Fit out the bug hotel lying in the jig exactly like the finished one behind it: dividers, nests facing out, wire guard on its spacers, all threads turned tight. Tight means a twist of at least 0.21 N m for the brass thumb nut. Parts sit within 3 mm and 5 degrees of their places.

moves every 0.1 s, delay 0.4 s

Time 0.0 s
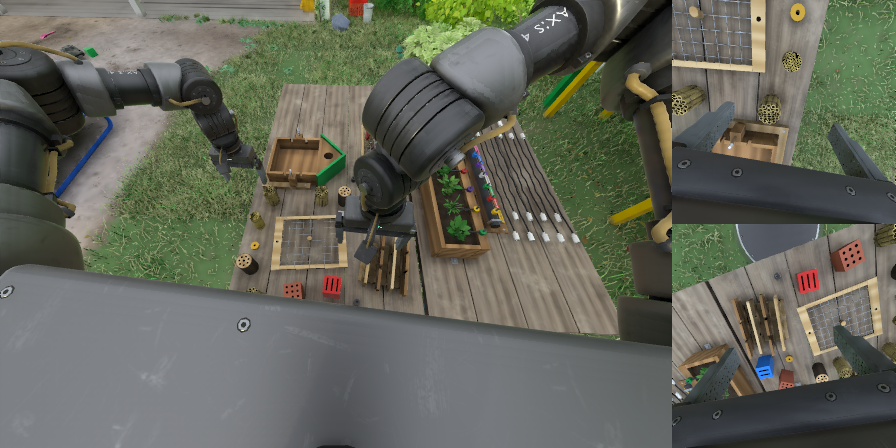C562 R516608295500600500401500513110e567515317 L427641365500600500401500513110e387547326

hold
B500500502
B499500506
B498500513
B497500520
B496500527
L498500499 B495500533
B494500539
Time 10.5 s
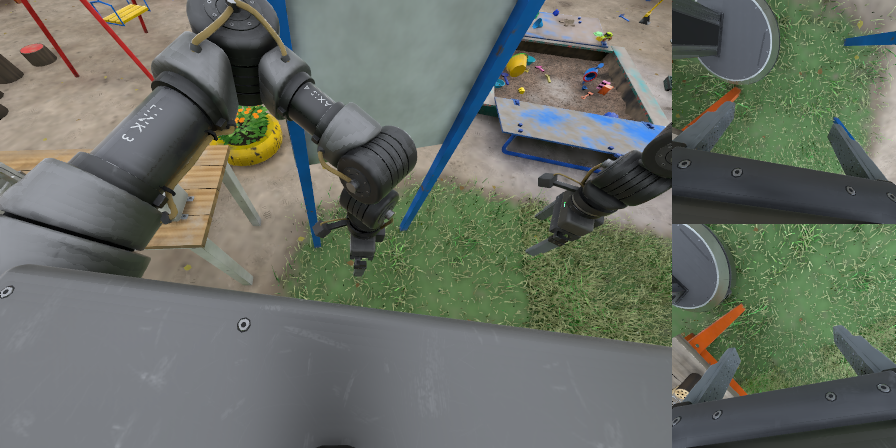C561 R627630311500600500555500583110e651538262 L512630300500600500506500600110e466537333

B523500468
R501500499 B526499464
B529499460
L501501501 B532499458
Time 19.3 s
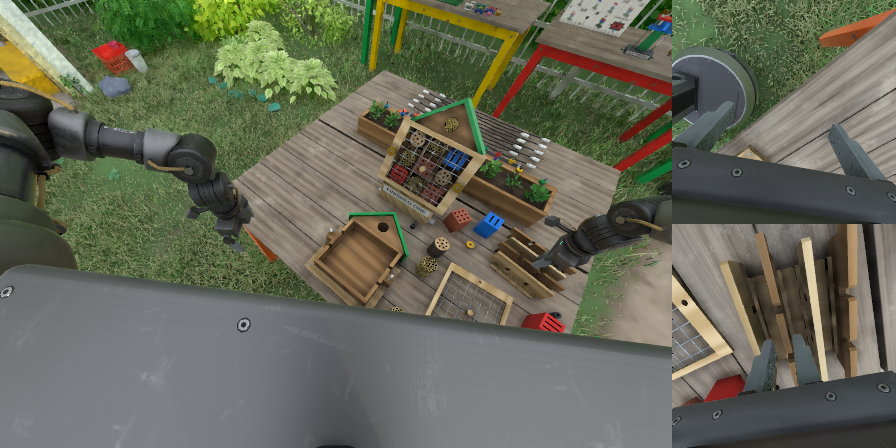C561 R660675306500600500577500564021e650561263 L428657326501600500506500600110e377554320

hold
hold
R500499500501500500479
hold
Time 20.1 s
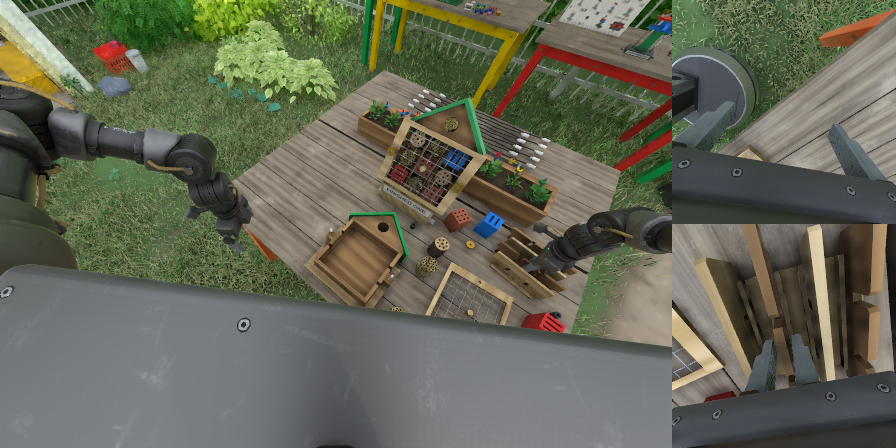C562 R660683306500600500577500564008e648567265 L428657325500600500506500600110e377554320

R500478500
R500476500
R500481500
R500490500
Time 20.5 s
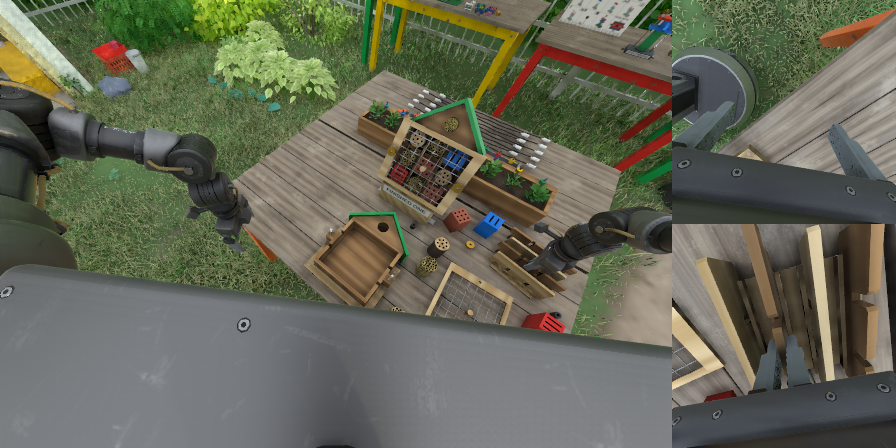C562 R660681306500600501577500564008e649565264 L428657325500600500506500600110e377553320

hold
hold
hold
hold
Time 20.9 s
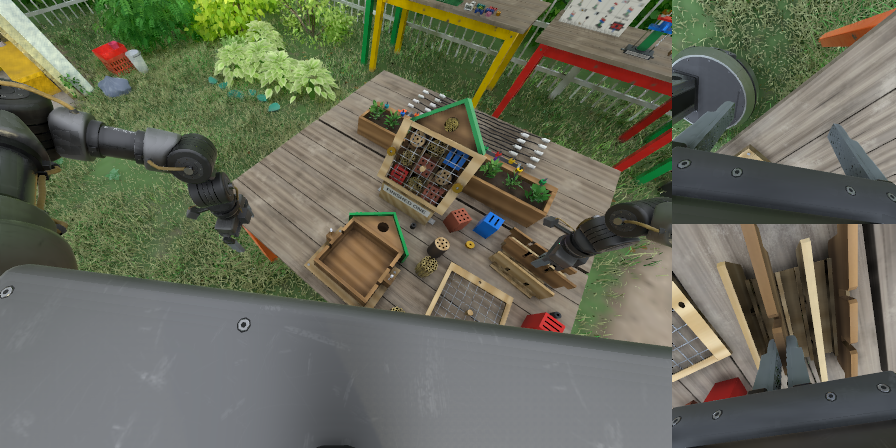C561 R660673306500600501577500564008e651561262 L428657326500600500506500600110e377554320

R495484500
R487470500500499500500
R472468500
R457478499499498500500
R448486500e499492505
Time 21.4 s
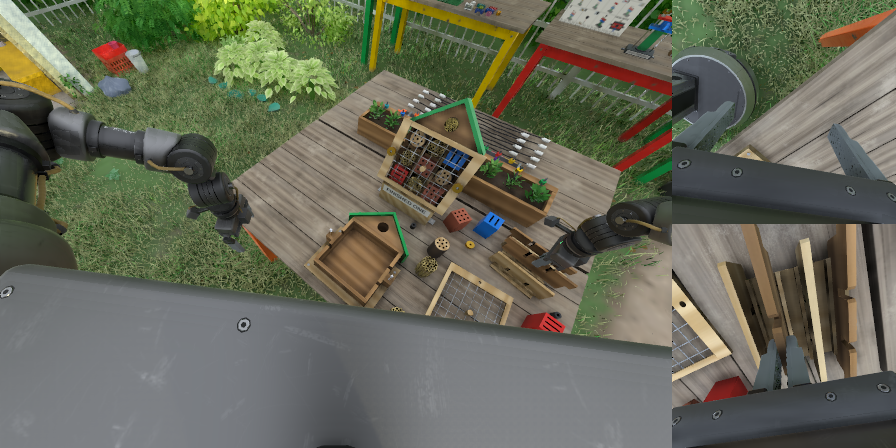C562 R660673306500600500577500564008e651559261 L428657325500600500506500600110e377554320

R444492501500498500500e496494513
R443495501e494499516
R443495500500498500500e492501520
R443495500
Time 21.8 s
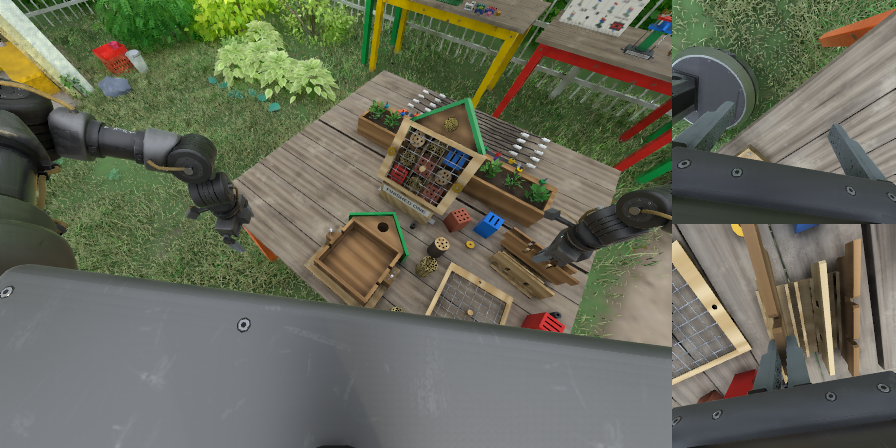C561 R649662306500600500576500566008e653554258 L428657326500600500506500600110e377554320

R444495500500498501500
R444495501
R444495501
R444495501500498500500
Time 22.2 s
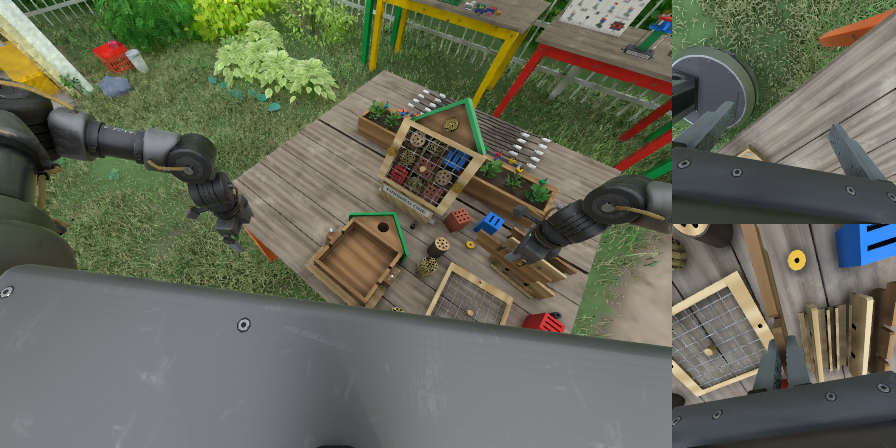C562 R626659306501600500574499567008e651553264 L428657325500600500506500600110e377553320

R444495500e470501542
R443495499499498500500
R443495500
R443496500500498500500
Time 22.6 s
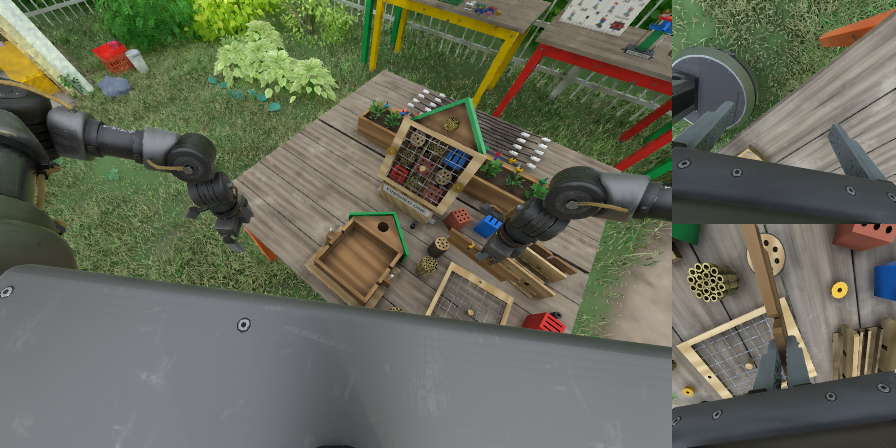C562 R600657307500600501573500569008e642555280 L428656326500600500506500600110e377553320

R444495501
R444495500500498501500
R444495500e447501533
R444495500500499500500
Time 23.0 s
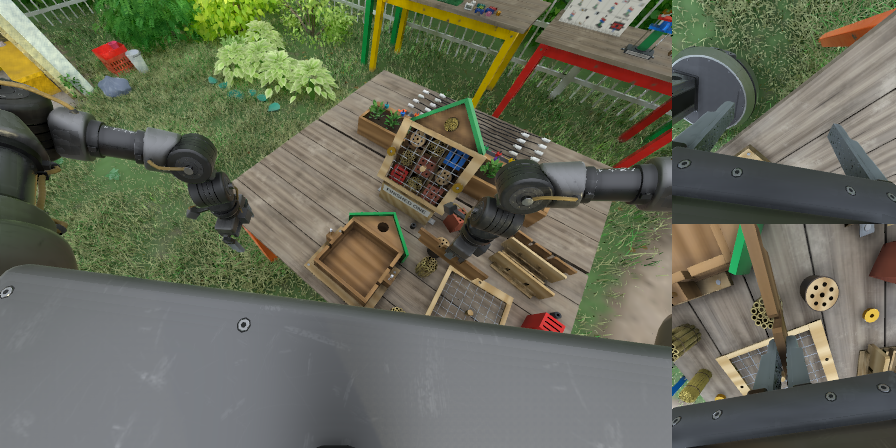C562 R579655307500600500571500570008e630556294 L428657325500600500506500600110e377553320

R443494501500498500500
R443494501
R444495500500498500500e439492519
R444497500e436487516
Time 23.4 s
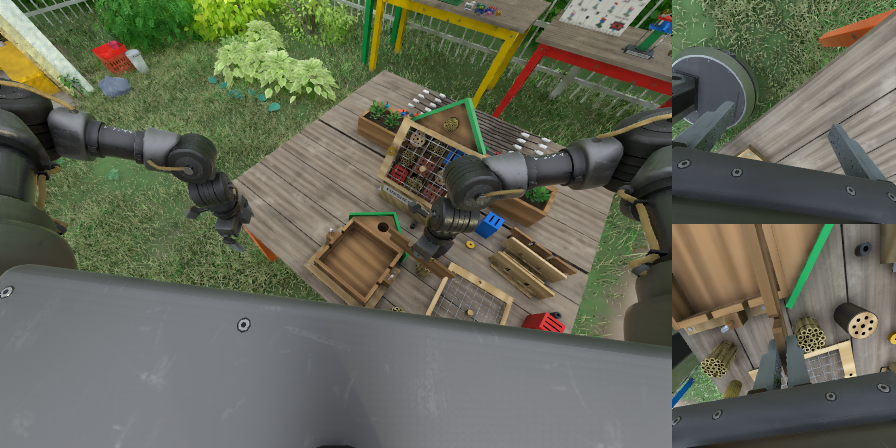C562 R556654307500600500569500572008e610558309 L428657325500600500506500600110e377553320

R446500500e440493510
R454514500500498501500
R466527500
R483532500
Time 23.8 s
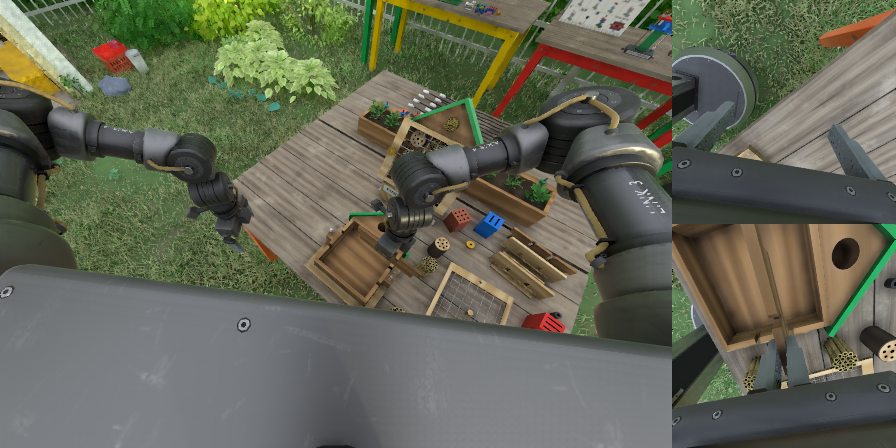C562 R532652307500600500568500574008e585557319 L428657325500600500506500600110e377553320

R496528500501499500500
R501517500
R501507500
R500501500
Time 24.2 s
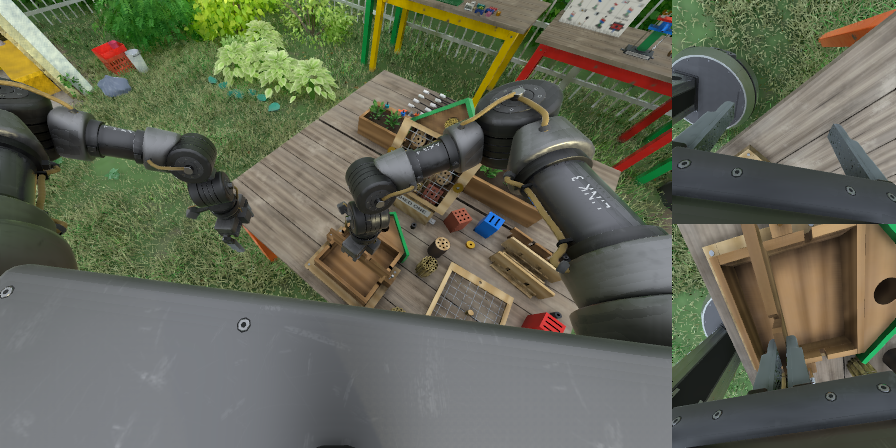C562 R514657307500600500566500575008e566559322 L428656326501600500506500600110e378553320

hold
hold
R501501499
R501504499
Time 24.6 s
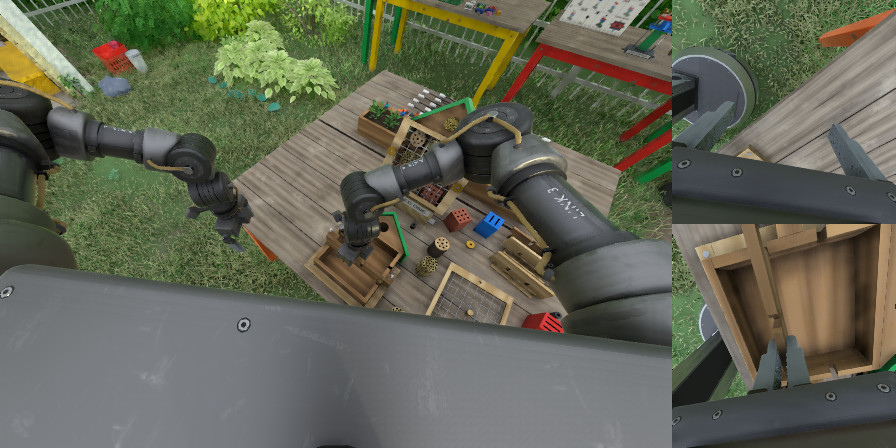C562 R512665307500600501565500576008e563566321 L428656326500600500506500600110e377553320

R501512499
R500520500
R500524500
R500522500
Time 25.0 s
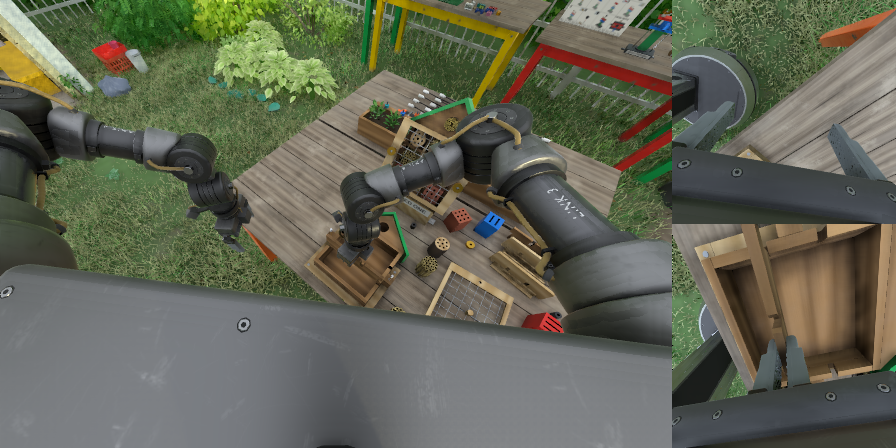C562 R512665307500600501565500576008e563566321 L428656325500600500506500600110e377553320

R500514500
R500507499
R499502498
R498501497
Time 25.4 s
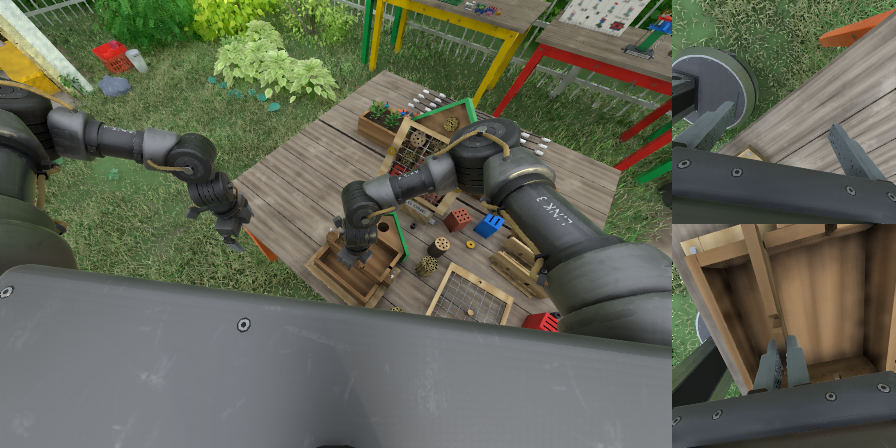C562 R512674307500600500565500576008e563573319 L428656325500600500506500600110e377553320

R498500497
R497500497
hold
R499501498
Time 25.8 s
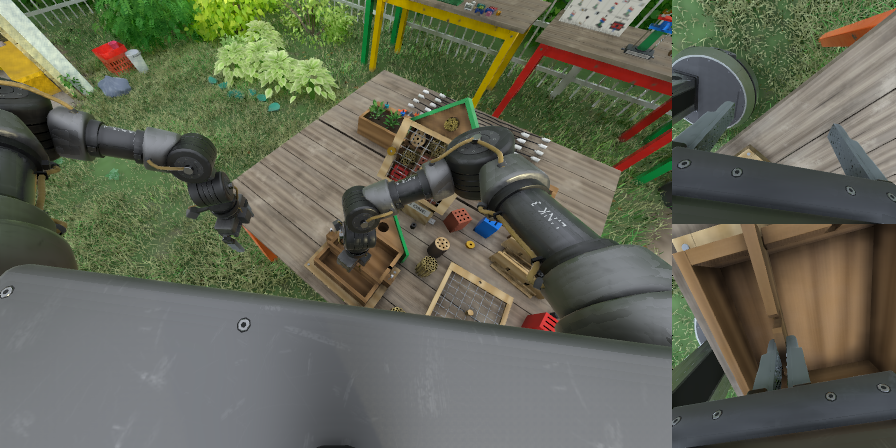C562 R512676307500600501565499576008e562575319 L428656326500600500506500600110e377553320

R500507499
R500513500
R500513501
R501510501
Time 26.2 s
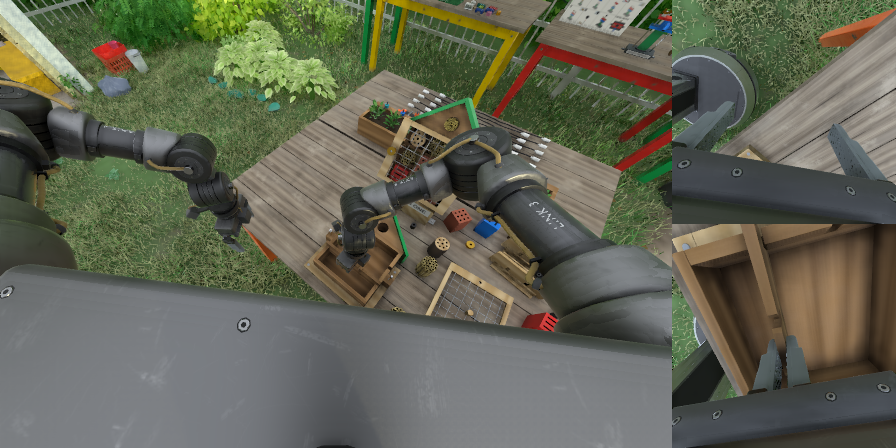C562 R512676307501600501565499576008e561575318 L428656325500600500506500600110e377553320

hold
R501502500
hold
hold
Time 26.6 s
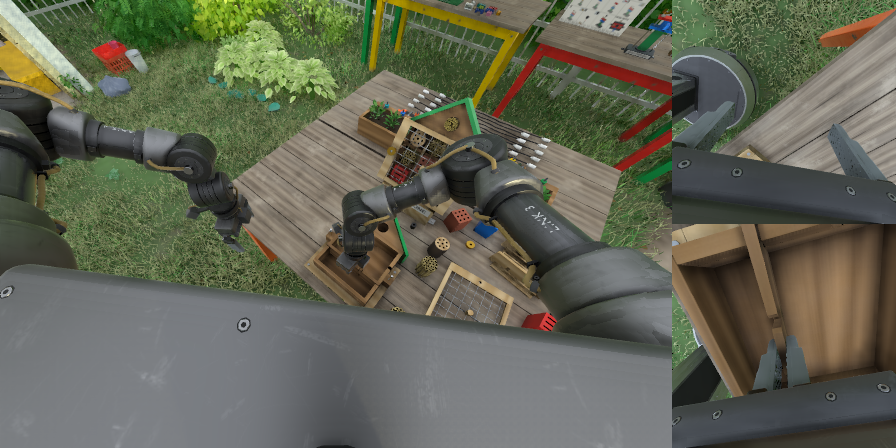C562 R512681307500600500565500576008e562578317 L428656325500600500506500600110e377553320

hold
R500499500500500500518
hold
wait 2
R500491500
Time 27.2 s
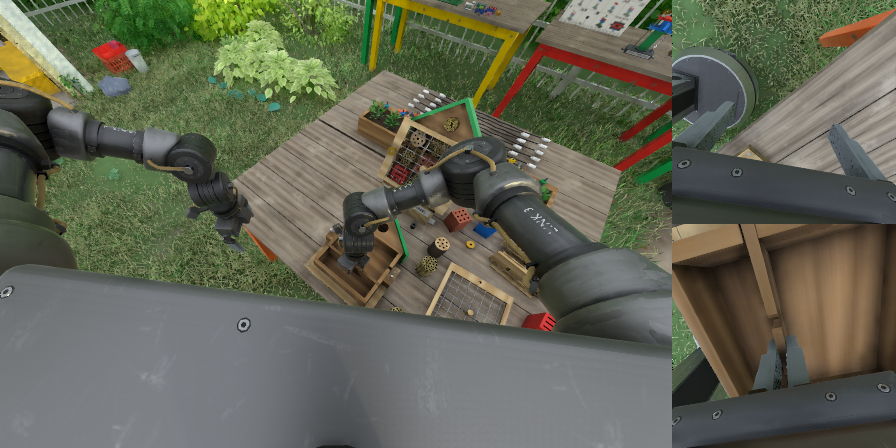C562 R512682307500600501565500576008e562579317 L428656325500600500506500600110e377553320

R500474500
R504460500500501500495e505468509
R511453500
R524460502500501500500
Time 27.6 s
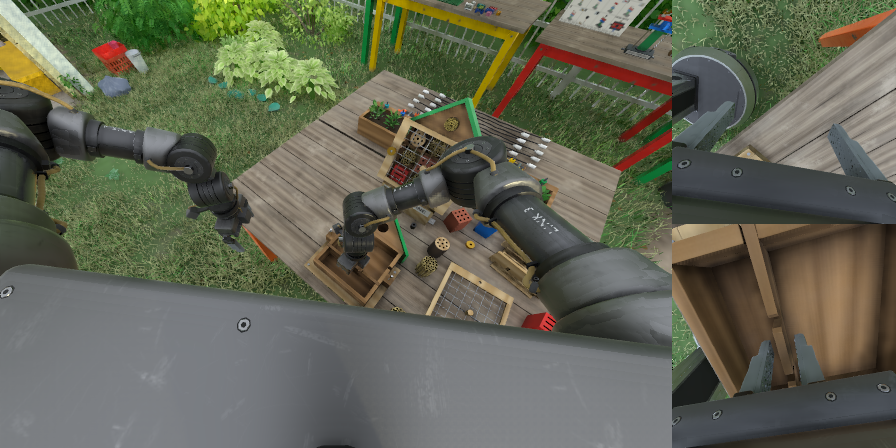C562 R512682307500600501565500576026e562579317 L428656326500600500506500600110e377553320

R541476503500502500500
R553491504
R558499505499501500500
R559503504499502500500
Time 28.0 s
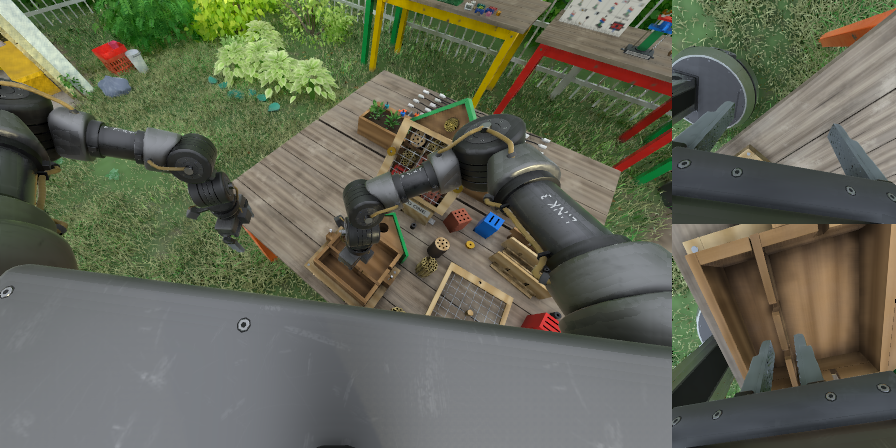C562 R515665307500600501566499575021e568565321 L428657325501600500506500600110e377554320

R558503504
R557503504e554492480
R557502505500501499500
R558503504500502500500
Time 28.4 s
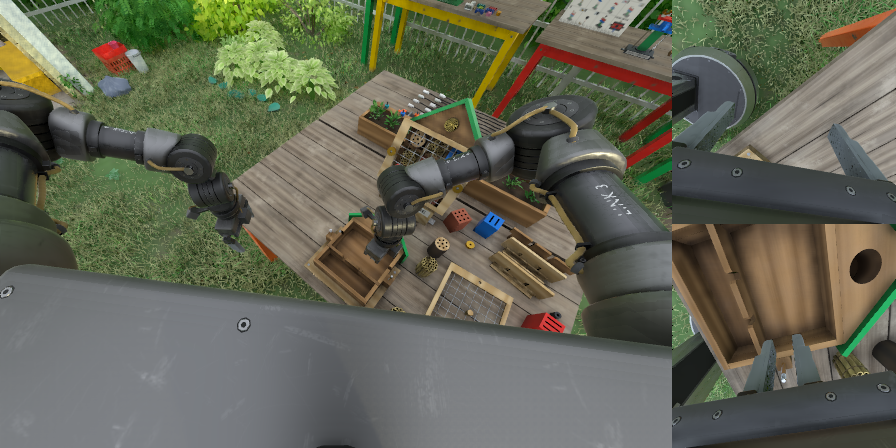C562 R533661309500600501567500574021e585562319 L428657325500600500506500600110e377554320

R558503504500502500500
R558503504500502500500
R558502505
R558502504500502500500e541500461
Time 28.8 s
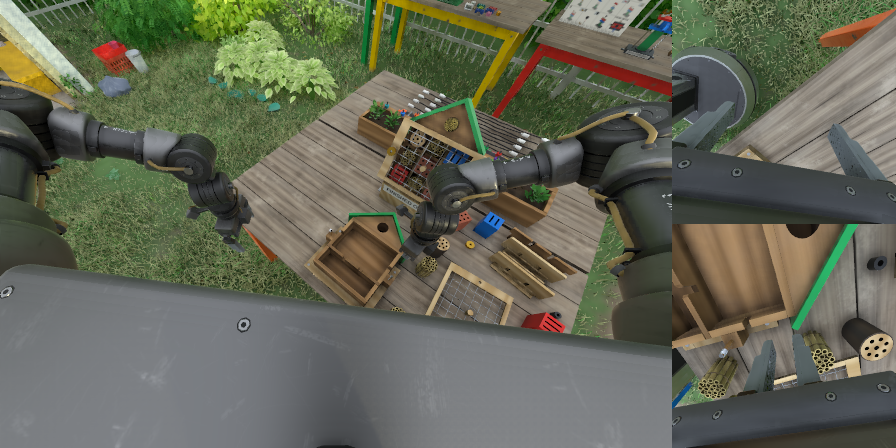C562 R560663311500600500569500572021e613558307 L428657325501600500506500600110e377553320

R557502504e535502462
R557503504500502500500e529498466
R558503505
R558502505500501499500
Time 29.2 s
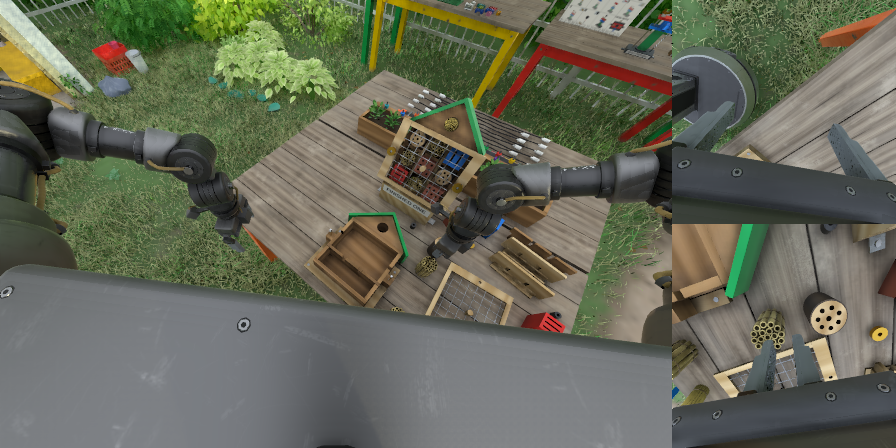C562 R584664312500600500571500571021e632557293 L428657326500600500506500600110e377553320

R558502504500502499500e519502470
R557502504
R557503504500502500500
R558503505
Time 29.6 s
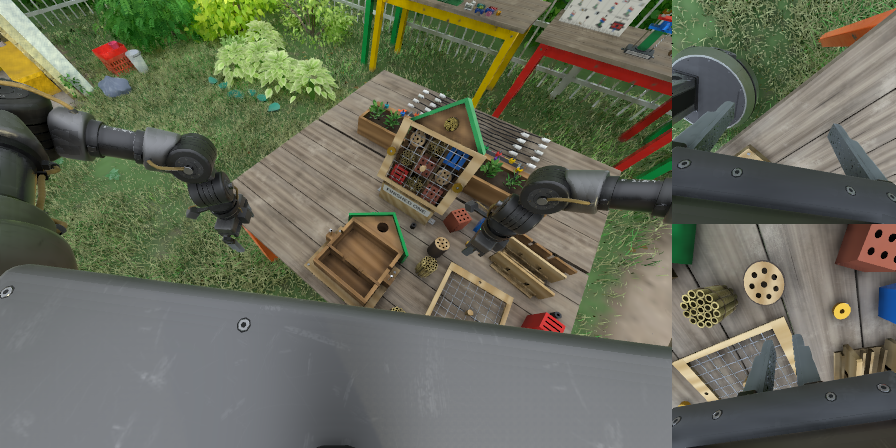C562 R605665314499600500572500569021e640556282 L428656326500600500506500600110e377553320

R557503505500501500500
R557502505500502499500
R557502504
R557503504
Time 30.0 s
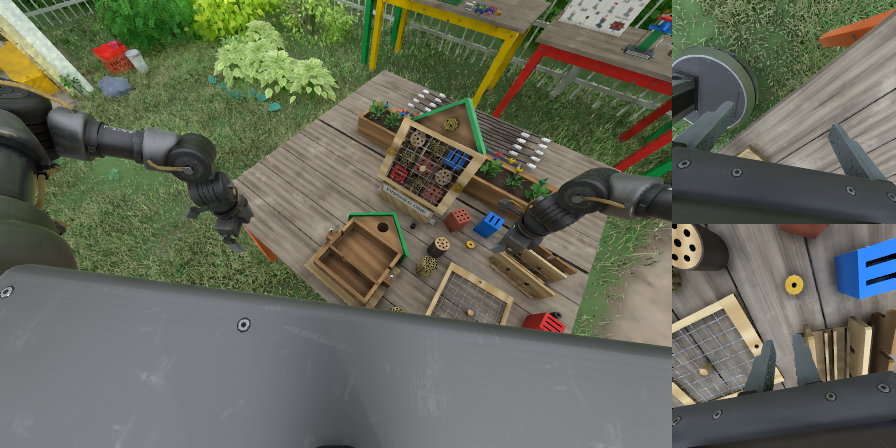C562 R629666316500600500574500567021e646557272 L428656326500600500506500600110e377553320

R558504505500501500500
R550507504500502500500
R537511503
R522511502
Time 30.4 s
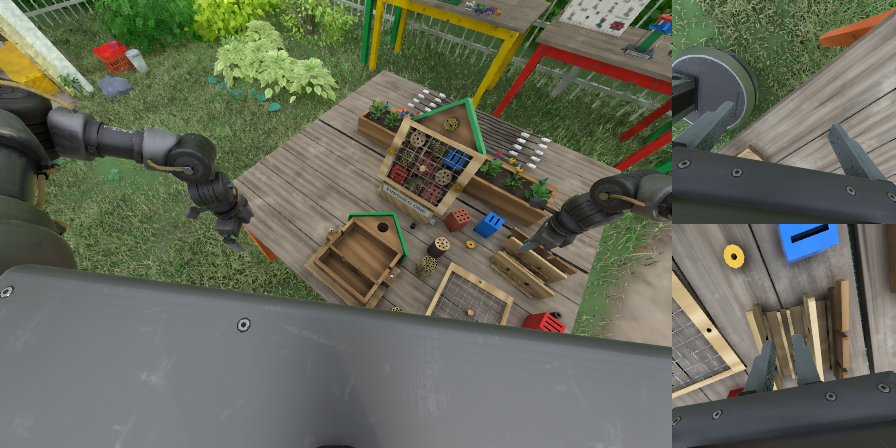C562 R653667317500600500575500566021e647558270 L428656325500600500506500600110e377553320

R510506501
R504501500
R501500500
hold
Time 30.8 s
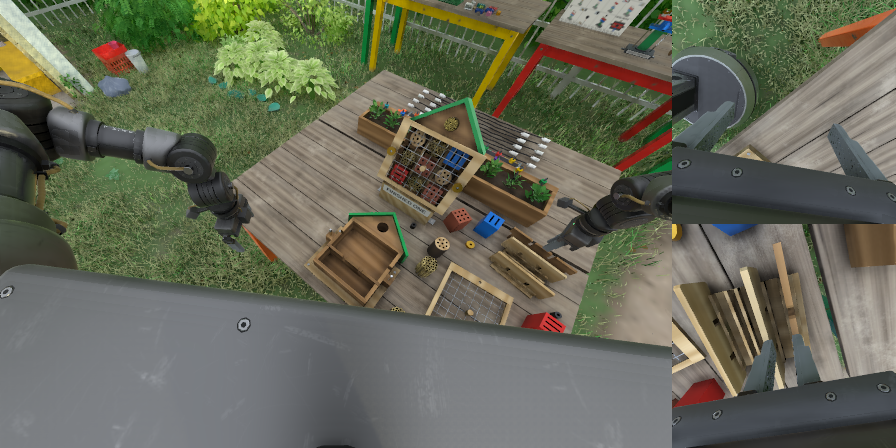C562 R673670319499600499576501565021e642564276 L428656325500600500506500600110e377553320

hold
hold
R500512501
R499524501
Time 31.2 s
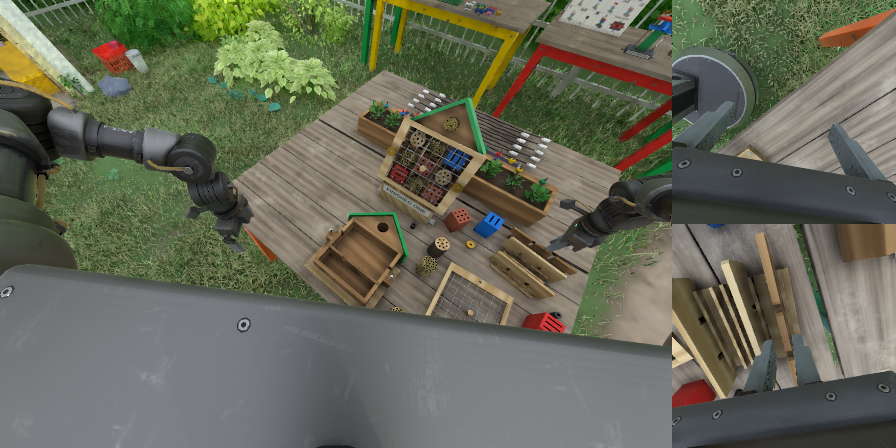C561 R676671319500600500576500565021e641567279 L428656326500600500506500600110e377553320

R499529501
R500524501
R500515501
hold
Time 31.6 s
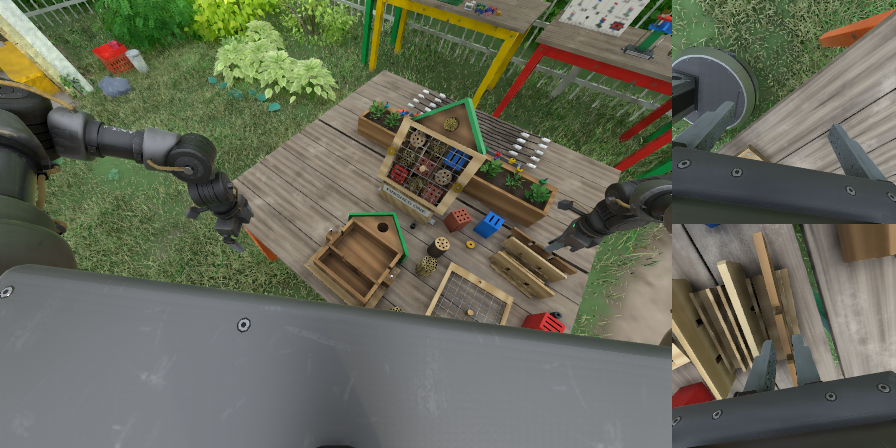C561 R676674319500600500576501564021e640569279 L428656326500600500506500600110e377553320

hold
R499500499501500500479
hold
R500500500
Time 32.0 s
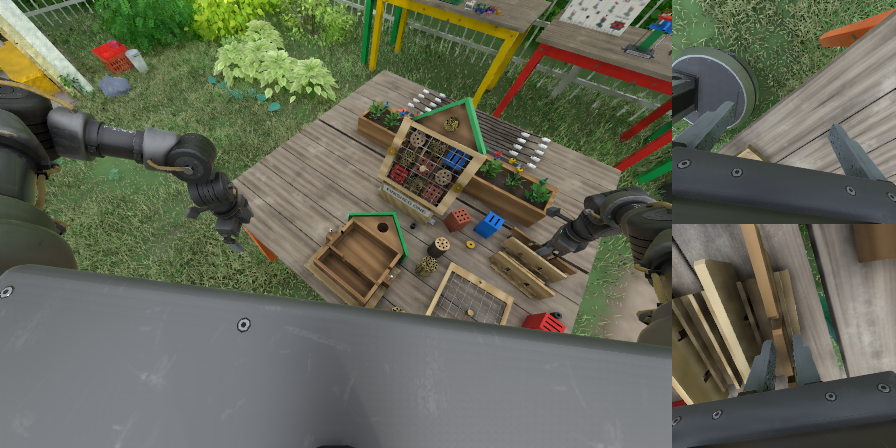C562 R676683319500600499576501564021e633580283 L428656325500600500506500600110e377553320

hold
R500498500
R500490500
R501481500
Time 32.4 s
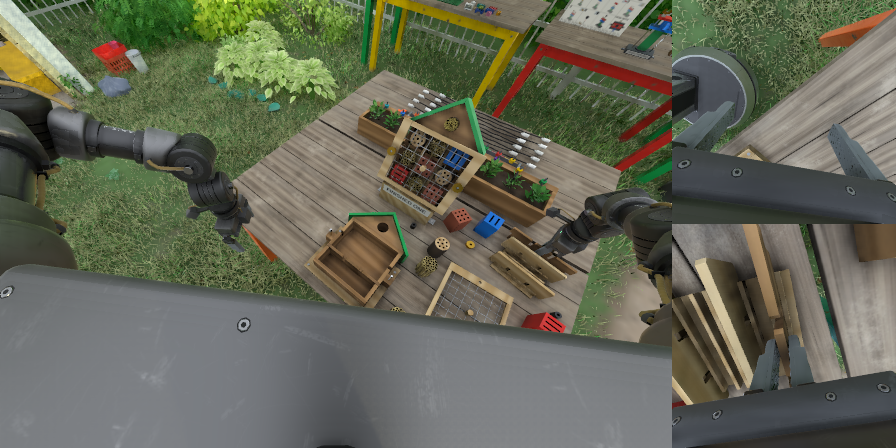C562 R676683319500600500576500565008e634579282 L428656326500600500506500600110e377553320

R501476500
R500477499
R499484499
hold
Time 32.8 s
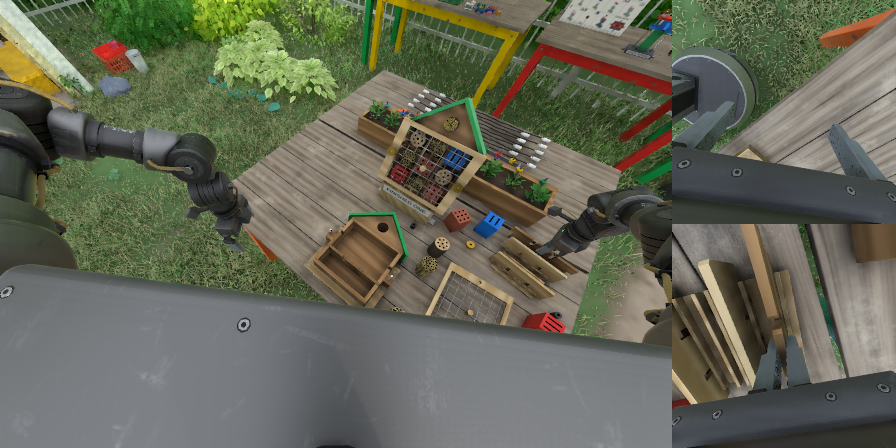C562 R676680319500600500576500564008e635577281 L428656325500600500506500600110e377553320

R500499500
hold
hold
hold
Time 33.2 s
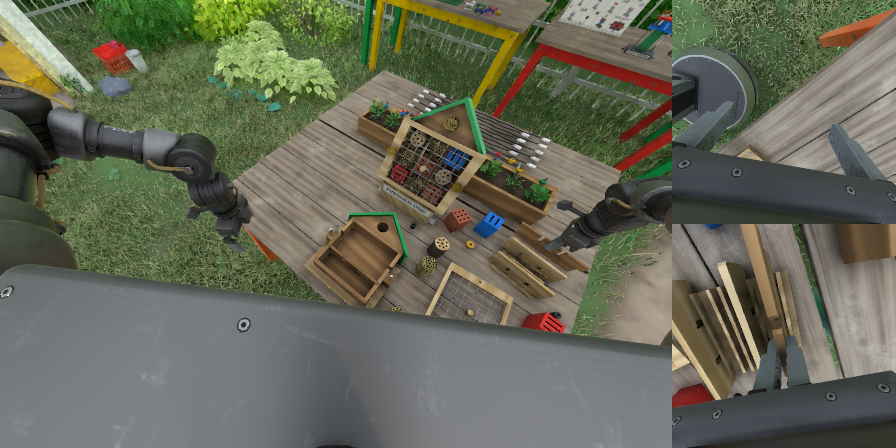C561 R676673319500600500576500565008e640569279 L428656326500600500506500600110e377553320

R495484500
R487470500
R473465500500499500500
R460471499499498500500
R450479500499498500500
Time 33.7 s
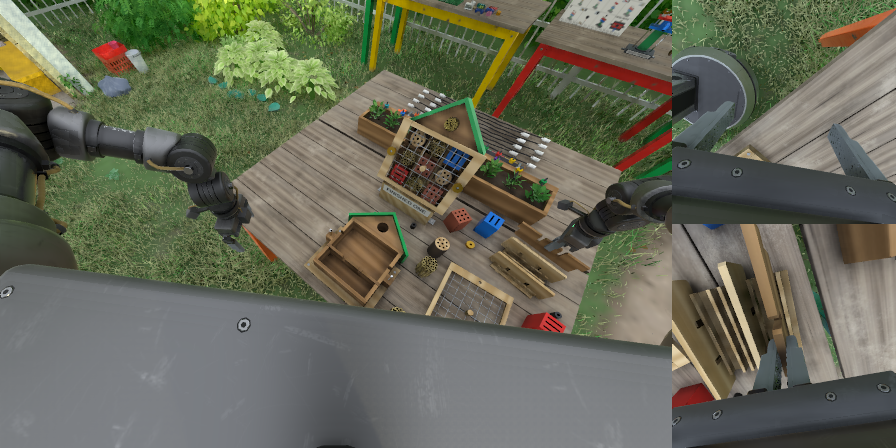C562 R676673319500600500576500564008e640569279 L428656325500600500506500600110e377553320

R446488500
R445495500500498501500
R445499500
R445500500500498501500
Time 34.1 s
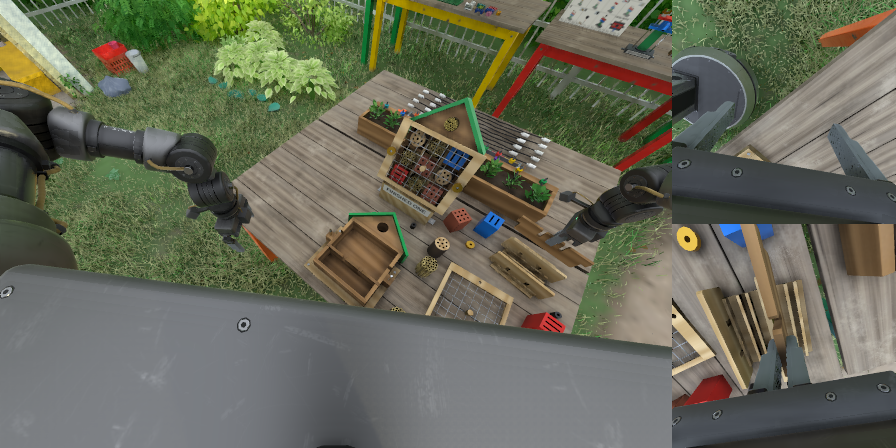C561 R666661320500600500576500565008e647556272 L428656326500600500506500600110e377553320

R445500500
R444500500500498500500
R443500500
R444500499
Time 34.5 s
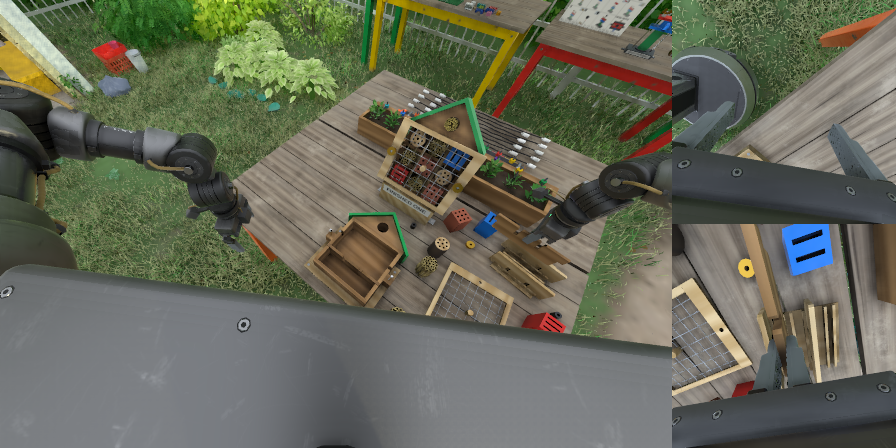C562 R643658320500600500574500567008e648554269 L428656325500600500506500600110e377553320

R445500500500498501500
R445500500
R445500500500498500500
R445500500
